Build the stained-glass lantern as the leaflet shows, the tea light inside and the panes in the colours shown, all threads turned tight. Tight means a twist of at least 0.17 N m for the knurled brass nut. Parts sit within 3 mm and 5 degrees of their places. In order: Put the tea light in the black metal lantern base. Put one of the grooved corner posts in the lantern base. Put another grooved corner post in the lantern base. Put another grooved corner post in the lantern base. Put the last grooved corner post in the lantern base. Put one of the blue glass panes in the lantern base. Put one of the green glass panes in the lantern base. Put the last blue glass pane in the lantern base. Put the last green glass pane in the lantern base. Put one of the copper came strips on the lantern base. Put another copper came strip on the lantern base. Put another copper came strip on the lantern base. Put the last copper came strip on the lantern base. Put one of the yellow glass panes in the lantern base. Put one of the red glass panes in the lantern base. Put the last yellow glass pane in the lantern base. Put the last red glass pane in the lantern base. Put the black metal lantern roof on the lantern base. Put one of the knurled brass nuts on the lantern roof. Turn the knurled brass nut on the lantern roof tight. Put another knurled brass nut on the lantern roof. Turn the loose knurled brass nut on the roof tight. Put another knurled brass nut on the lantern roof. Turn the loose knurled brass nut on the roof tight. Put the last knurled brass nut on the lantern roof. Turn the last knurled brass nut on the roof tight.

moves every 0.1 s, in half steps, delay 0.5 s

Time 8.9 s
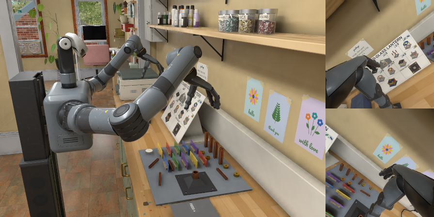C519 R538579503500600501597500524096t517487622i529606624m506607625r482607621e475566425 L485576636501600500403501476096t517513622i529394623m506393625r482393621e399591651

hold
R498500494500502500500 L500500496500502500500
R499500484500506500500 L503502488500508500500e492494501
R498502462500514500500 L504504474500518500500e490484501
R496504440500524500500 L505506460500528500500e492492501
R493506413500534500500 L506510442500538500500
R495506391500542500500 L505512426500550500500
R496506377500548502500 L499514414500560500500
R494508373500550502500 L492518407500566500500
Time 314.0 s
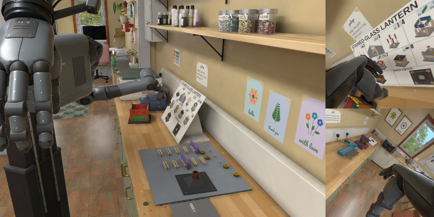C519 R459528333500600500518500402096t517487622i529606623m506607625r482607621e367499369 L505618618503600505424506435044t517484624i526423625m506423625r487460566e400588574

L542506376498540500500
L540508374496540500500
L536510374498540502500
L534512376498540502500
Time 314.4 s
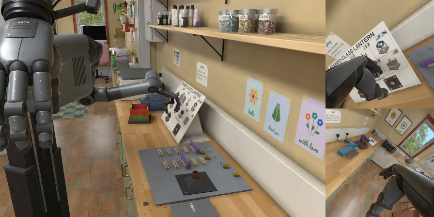C519 R459528333500600500518500402096t517487622i529606623m506607625r482607621e367499369 L515619592503600504408504460044t517484624i526423625m506423625r487460566e403589575

L532514374498540500500
L530516374498540500500
L526516373498542500500
L522520373498542500500
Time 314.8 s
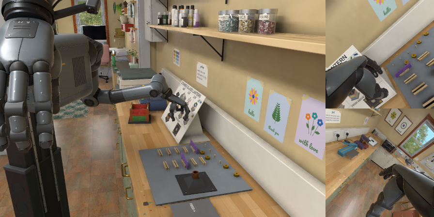C519 R459528333500600500518500402096t517487622i529606623m506607625r482607621e367499369 L524620565503600502401503489044t517484624i526423625m506423625r487460566e411591574

L520522373498542500500
L516526373496542500500
L512528375496542500500
L508530376498544500500
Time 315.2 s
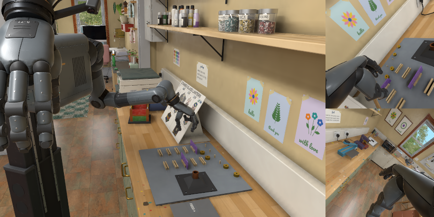C519 R459528333500600500518500402096t517487622i529606623m506607625r482607621e367499369 L530623537503600501402503519044t517484624i526423625m506423625r487460566e422593572

L503530382498542500500
L500528400498536500500
L499524420496530500500
L497518446496520500500
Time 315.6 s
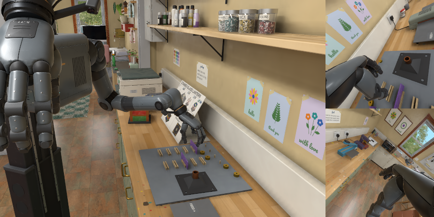C519 R459528333500600500518500402096t517487622i529606623m506607625r482607621e367499369 L533629510503600499413503549044t517484624i526423625m506423625r487460566e435594567

L498512470498512500500
L499506486
L500500496
hold
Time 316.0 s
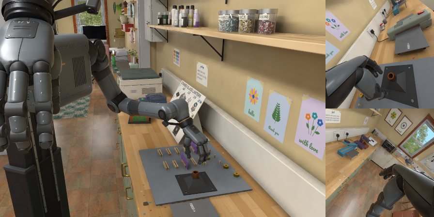C519 R459528333500600500518500402096t517487622i529606623m506607625r482607621e367499369 L534634487502600498430503571044t517484624i526423625m506423625r487460566e445594561

hold
hold
hold
hold
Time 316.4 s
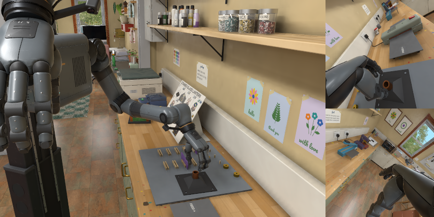C519 R459528333500600500518500402096t517487622i529606623m506607625r482607621e367499369 L533636483502600497434504575044t517484624i526423625m506423625r487460566e447594559

L500510500500502500500
L498522500
L498534500
L498540500
L500536500
L500526500
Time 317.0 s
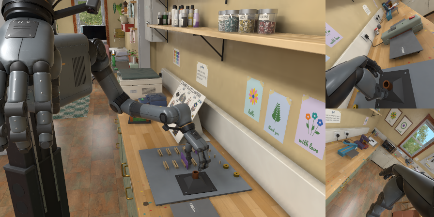C519 R459528333500600500518500402096t517487622i529606623m506607625r482607621e367499369 L533637483502600497434504575044t517484624i526423625m506423625r487460566e447594559

L500514500
hold
hold
hold
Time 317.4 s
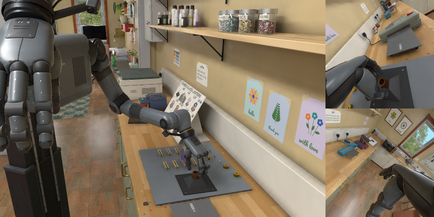C519 R459528333500600500518500402096t517487622i529606623m506607625r482607621e367499369 L533644483502600497434504575044t517484624i526423625m506423625r487460566e446595558

Lt500493500i499507500m500505500
hold
Lt500493500i499507500m500505500
Lt500494500i499508500m500506500
Lt500495500i499507500m500505500
Lt500495499i499508499m500506499
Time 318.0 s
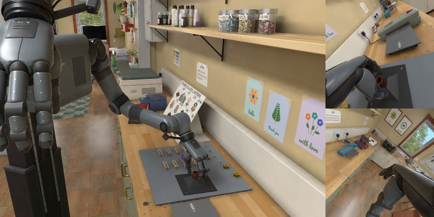C519 R459528333500600500518500402096t517487622i529606623m506607625r482607621e367499369 L533646483502600497434504575044t517484624i526424625m506423625r487460566e446595557

Lt500495500i500503499m500506500
Lt500495500m500505500
L500500502t500501500m500505500
Lt501492497i499507498m500503498
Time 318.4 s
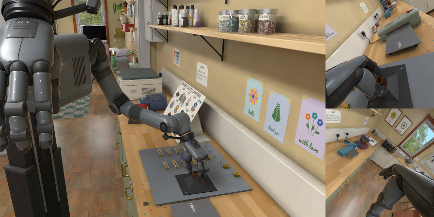C519 R459528333500600500518500402096t517487622i529606623m506607625r482607621e367499369 L533646483502600497434504575026t517475624i525434625m506430625r487460566e446595557

Lt502477492i499514496m500510495r500500498
Lt504463484i498520493m500515492r500500497
Lt505461482i498521492m500517492
Lr500500497
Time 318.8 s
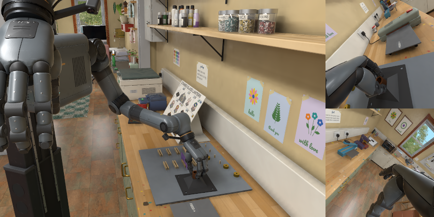C519 R459528333500600500518500402096t517487622i529606623m506607625r482607621e367499369 L533646483502600497434504575020t517472624i525436625m506436625r487460566e446595558

Lr500500497
hold
Lr500500497
L500492500
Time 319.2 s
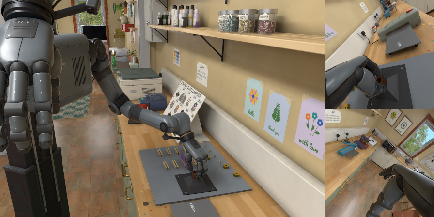C519 R459528333500600500518500402096t517487622i529606623m506607625r482607621e367499369 L533646483502600497434504575016t516470623i525438625m506437624r487460564e446595558

L500480500
L500462504500498500500m500518491r500499498
L499448512500494500500
L500444534500484500500
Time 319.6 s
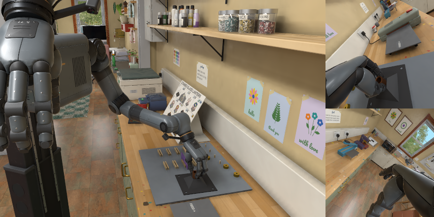C519 R459528333500600500518500402096t517487622i529606623m506607625r482607621e367499369 L533646483502600497434504575015t515469623i525438625m506437624r487460561e446595558

L498450560500472500500t507464483i498521491r500499499
L495454586500460502500
L491452606500450502500
L486450619502446502500
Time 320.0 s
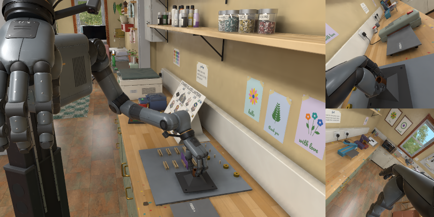C519 R459528333500600500518500402096t517487622i529606623m506607625r482607621e367499369 L533641484502600497433504574015t515469623i525438625m506437624r487459558e446594559

L482454625502444502500
L478460627502444502500
L474462629502446502500
L472466626502446502500
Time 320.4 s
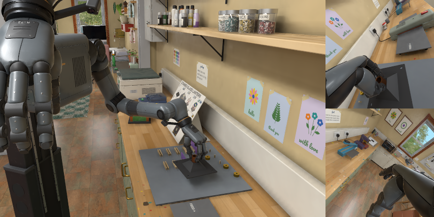C519 R459528333500600500518500402096t517487622i529606623m506607625r482607621e367499369 L533630498502600497418504557015t516469623i525438625m506437624r487458557e437595565

L468470626502446502500
L464474628502448502500
L460478628502448502500
L458480628502448502500
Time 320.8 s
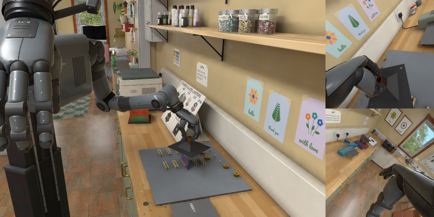C519 R459528333500600500518500402096t517487622i529606623m506607625r482607621e367499368 L529621525502600498402502519015t516469623i525438625m506437624r487458557e423594569

L454482625502448502500
L452484625502448500500
L450490623502448502500
L446492625502446502500
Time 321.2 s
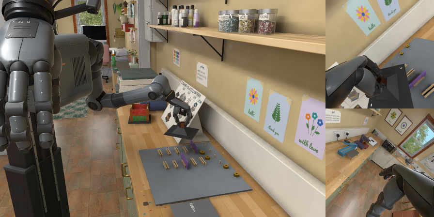C519 R459528333500600500518500402096t517487622i529606623m506607625r482607621e367499369 L522615553502600499402501480015t516469623i525438625m506437624r487458557e412594570

L444494623502446502500
L440496622502446500500
L438498622504448500500e490494503
L434500620504448502500e496494508
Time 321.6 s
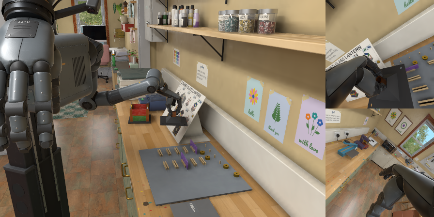C519 R459528333500600500518500402096t517487622i529606623m506607625r482607621e367499369 L511612583501600500419500441015t516469623i525438625m506437624r487458557e405593568

L432502618502446502500e503496508
L431504616502446500500e507498508
L429506616504444500500e511498513
L425510611504444500500e515496517
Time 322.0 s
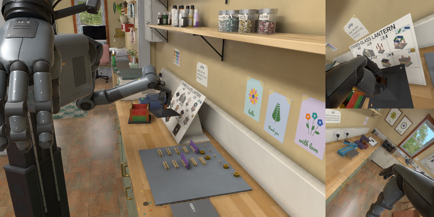C519 R459528333500600500518500402096t517487622i529606623m506607625r482607621e367499369 L500611606501600500444501417015t516469623i525438625m506437624r487458557e402592567

L421512609502442500500e519494519
L419514603502442500500e521494523
L418514599504442500500e522492525
L424516585504448500500e522490525
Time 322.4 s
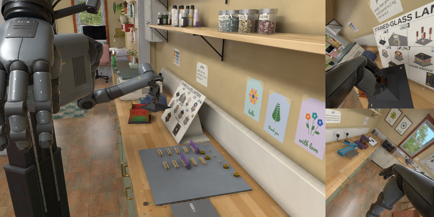C519 R459528333500600500518500402096t517487622i529606623m506607625r482607621e367499369 L485612631500600501481501402015t516469623i525438625m506437624r487458557e403592569

L436514568502456500500
L453510549502468500500
L470506530502478500500
L483502515502488502500
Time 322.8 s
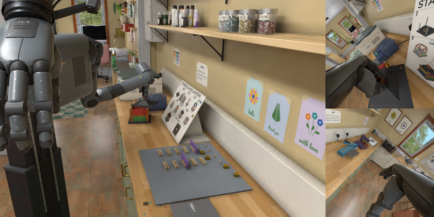C519 R459528333500600500518500402096t517487622i529606623m506607625r482607621e367499369 L468615654499600502523502403015t517469623i525438625m506437624r487458557e407590574

hold
hold
hold
L500500500
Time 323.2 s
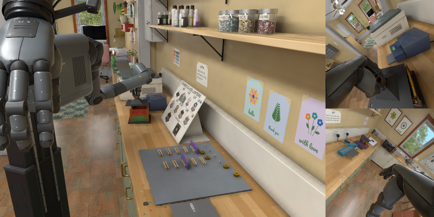C519 R459528333500600500518500402096t517487622i529606623m506607625r482607621e367499369 L456617667499600503550503413015t517469623i525438625m506437624r487458557e411588578

hold
hold
hold
L512500503500502500500
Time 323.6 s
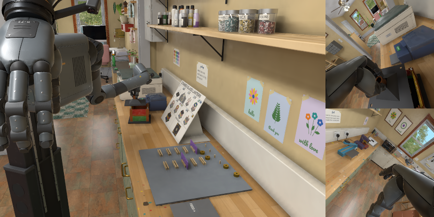C519 R459528333500600500518500402096t517487622i529606623m506607625r482607621e367499369 L455618669498600503553504415015t517469623i525438625m506437624r487458557e411588578

L524506508500506500500
L531510510500506500500
L530514508500506500500
L520512505
L506510502
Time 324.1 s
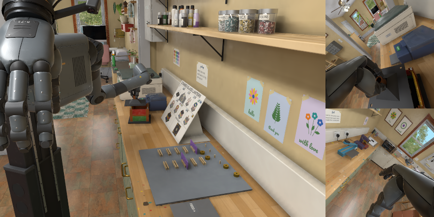C519 R459528333500600500518500402096t517487622i529606623m506607625r482607621e367499369 L455618669497600503553504415015t517469623i525438625m506437624r487458557e412588578

L500508500
L498508498
hold
L500502500
